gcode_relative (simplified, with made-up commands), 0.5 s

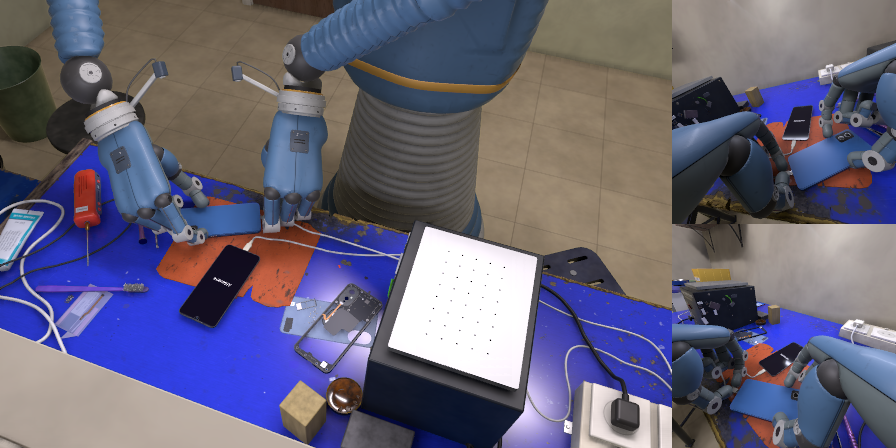R 663 -293 24, -23 44 -87, 90 44 -2, 33, tips 26 35 187, 28 115 188, 11 72 101, -19 69 90. L 605 -174 6, 13 -20 -97, -90 -44 -3, 0, tips 29 -60 176, 34 -89 179, 11 -72 101, -19 -69 91. Camera 1190 153 829, -59 -19 -79, -33 94 2

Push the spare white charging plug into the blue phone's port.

T1 G91 G1 X0.0 Y0.0 Z0.0 A0.0 B0.0 C0.0 S18.2
T1 M100 (thumb) 1.4 0.0 -0.5
T1 M100 (index) -1.0 1.0 0.0
T2 M100 (thumb) 1.4 -0.2 0.7
